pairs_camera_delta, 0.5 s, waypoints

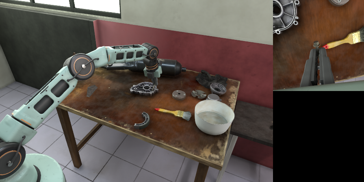R 112 -28 1182, 21 75 63, 89 12 -44, 4. Camera 787, -1 -82 -57

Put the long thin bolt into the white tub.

position x=+187 y=+45 z=-95 rotation rx=+17.7 ry=+23.2 rz=-12.0 grip=-4
